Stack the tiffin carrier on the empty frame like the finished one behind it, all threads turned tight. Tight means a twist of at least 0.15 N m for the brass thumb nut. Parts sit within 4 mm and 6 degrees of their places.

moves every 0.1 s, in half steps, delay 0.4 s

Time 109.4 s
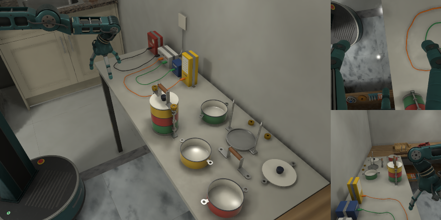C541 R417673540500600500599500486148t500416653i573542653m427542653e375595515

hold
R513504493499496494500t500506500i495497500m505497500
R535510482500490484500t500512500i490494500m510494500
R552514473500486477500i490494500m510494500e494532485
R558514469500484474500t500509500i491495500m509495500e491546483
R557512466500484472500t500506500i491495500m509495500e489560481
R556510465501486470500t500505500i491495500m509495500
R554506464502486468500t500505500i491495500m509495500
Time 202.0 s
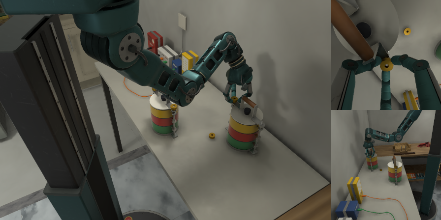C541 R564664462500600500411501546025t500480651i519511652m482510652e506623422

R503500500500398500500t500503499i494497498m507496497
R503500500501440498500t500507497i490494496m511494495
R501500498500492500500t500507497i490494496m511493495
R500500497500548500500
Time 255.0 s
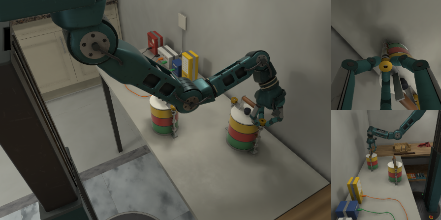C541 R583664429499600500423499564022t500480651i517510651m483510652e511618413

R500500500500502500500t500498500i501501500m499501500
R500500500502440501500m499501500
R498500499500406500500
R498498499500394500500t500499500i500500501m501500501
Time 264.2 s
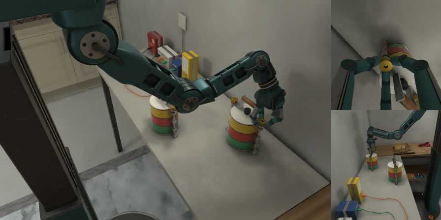C541 R583665429500600500423500564023t500480651i517510651m483510651e510619413

R500498500498504499500t500499500
R500500500500444500500
R497500500502410501500
R498500499500396500500t500499501i502501501m500500501
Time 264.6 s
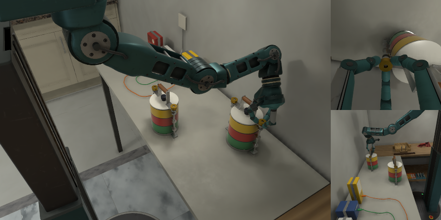C541 R583664429500600500496500600024t500479652i517510651m482510652e523600419

R500500497500390500500t500503501m502499501
R501500498500392500500t500500501i499500500m501500500
R500500500500432500500t500504498i494496497m505497497
R498502499500482500500t500506497i490494496m509495495
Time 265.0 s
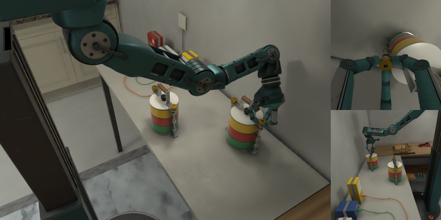C541 R583664429499600500465499594026t500478651i518510651m482510652e518609417

R498502499500538500500t500505497i492495496m508495496
R500500500500584500500t500503499i495497498m506497498
R500500500500608500500
R500500500498610499500
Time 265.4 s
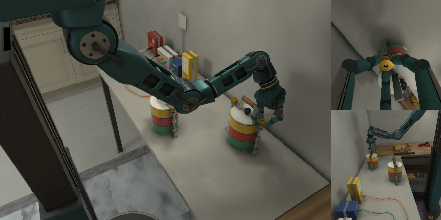C541 R583664429499600500413500550025t500479652i518511652m482510652e509620411

R500500500497602500500t500501499i498499499m502499499
R500500500499590502500t500500499i500500499m499500500
R500500497500532500500t500499500i501501500
R500500497500464500500t500499500m499501500
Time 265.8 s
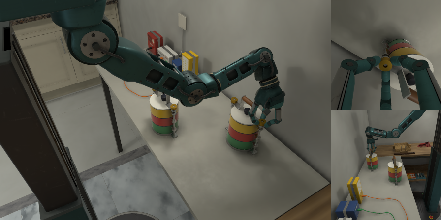C541 R583664429500600501447499585023t500480652i517510651m483510652e515613415

R497500500500420500500
R497498500500402500500
R498500499500392500500t500503501i502501501m502499501
R501500498500388500500t500501500i499500500m502499499
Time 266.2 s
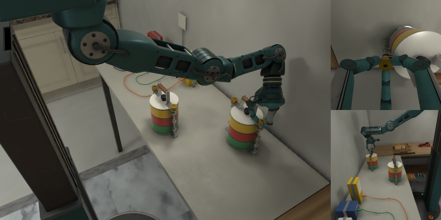C541 R583665429500600500495500600025t500479651i518511651m482510652e521604418

R501500498500412500500t500504498i495497498m506497497
Rt500506497i490495496m510495495
R498502499500516500500t500504498i492496497m507496497
R500500500500568500500m507496497
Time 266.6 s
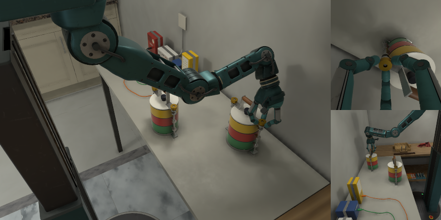C541 R583664429499600500430500571026t500478652i519511652m482510652e511618413

R500500500500600500500
R500500500498610499500t500505498m508496496
R500500500498608499500t500503499i496498498m504498498
R500500500500598500500t500501500i499500500m501500500
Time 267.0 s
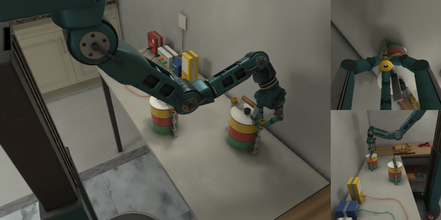C541 R583664429499600500420500559023t500480651i517510651m484509651e511618413

R500500497500560500500t500499500i501501500m499501500
R500500497499490502500
R498500499500436500500
R497500500500406500500
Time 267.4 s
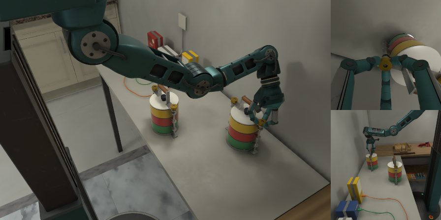C541 R583665429500600500476500597022t500479651i517510651m484509651e519607418

R498500499500394500500t500497501i502501501m500500501
R500500500500394500500t500500501i499499500m501499500
R500500500500406500500t500504499i494497498m506497498
R501500498501442498500t500508497i489494495m510494495
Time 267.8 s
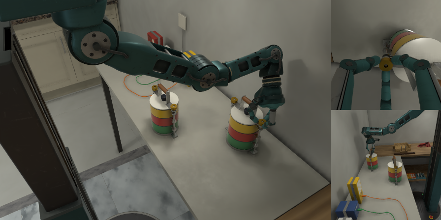C541 R583665429500600500471500596026t500478651i519511651m482510651e517610417

Rt500508497
Ri491495496m509495495
Rm509495496
hold
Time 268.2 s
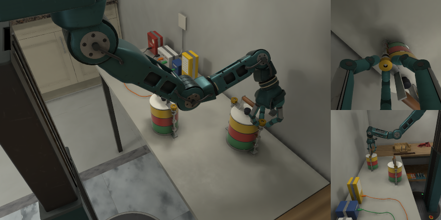C541 R583664429499600500419500558025t500478652i518511652m483510651e510619412

Rm509495496
R500500500500524500500
R500500500499566502500
R500500500499598502500
R502500501500608500500
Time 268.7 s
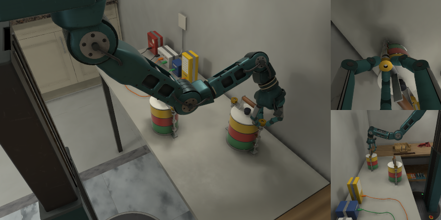C541 R583665429500600500414500551022t500480651i517510651m484509651e509621411

R500498500498604499500t500503499i496498498m505497498
R500498500498592499500t500501500i499500500m499500500
R501498498500554500500t500499500i501500500
R501500498500488500500t500499500i501501500m499501500
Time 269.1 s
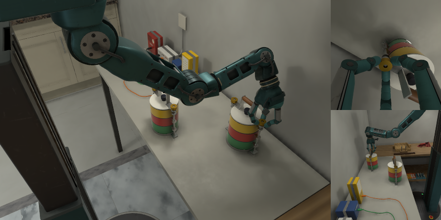C541 R583665429500600500459499591022t500480651i517510651m484509651e516611416

R500500500500434500500
R497500500500404500500
R497500500500394500500t500502501i502501501m501499501
R498502499500390500500t500501500i499500500m501500500
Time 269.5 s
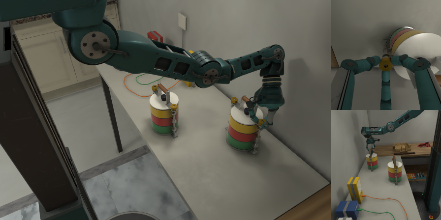C541 R583664429500600500498500600025t500479652i519511652m483510651e523601419

R501500498500400500500t500504498i495497498m505497498
R501500498500444500500t500507497i491495496m509495496
R500500500500498500500t500507497i491495496m509495495
R497500500500554500500i491495496m510494495
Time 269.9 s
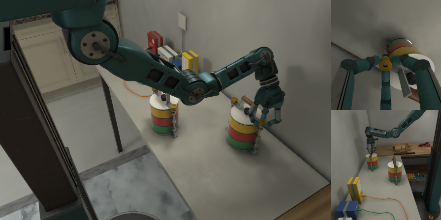C541 R583664429500600500434500575026t500478652i519511652m482510652e514614415

R499500502500592500500t500506498
R499500502498608499500
R500500500497608500500t500504498i494497498m506496497
R500500500499598502500t500501499i498499499m502499499
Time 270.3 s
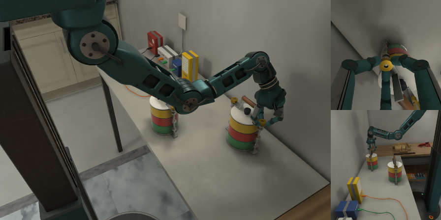C541 R583664429500600500417500556022t500480651i517510651m484510651e509620411

R500500500500576500500t500499500i501500500m499500500
R500500500500514500500t500499500i501501500m499501500
R500498500500450500500t500499500
R497500500500412500500
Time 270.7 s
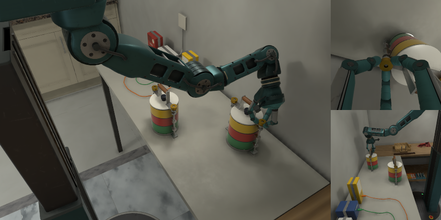C541 R583665429500600500486500599023t500480651i517510651m484510651e521604418

R497500500500398500500t500499501i502501501m499501501
R498500499500392500500t500503501m502499501
R500500497500392500500t500499500i501500500m499500500
R501500498500426500500t500503498i496497498m504498498
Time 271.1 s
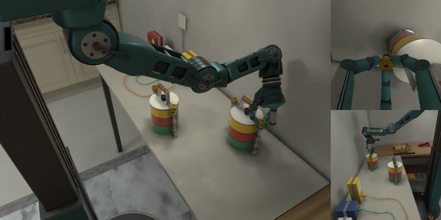C541 R583664429500600500475500597026t500478652i519511651m482510651e521605418

R501500498498476499500t500506497i491495496m508496496
R500500500500532500500t500507497i490494496m510494495
R497500500500580500500t500505498i492496497m509495496
R500500500500604500500t500502499i496498498m506497497
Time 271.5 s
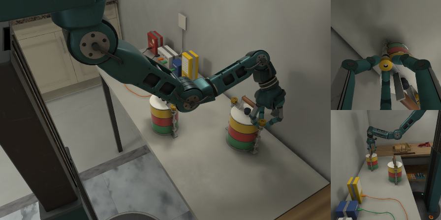C541 R583664429500600500413500550027t500478652i519511651m482511652e509620411

R500500500500610500500
R500500500498602499500t500501499i498499499m502499499
R500500500497590500500t500501500i499500500m499500500
R498498499500542500500t500499500i501500500m499501500
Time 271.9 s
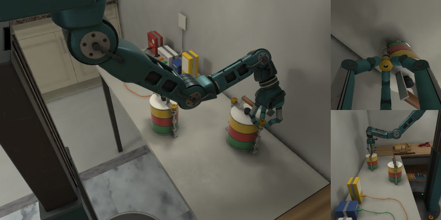C541 R583665429500600500436500577022t500480651i517510651m483510651e512617414

R498498499500474500500
R498502499502424501500
R498500499500400500500
R498500499500392500500t500497501i503501501m502499501
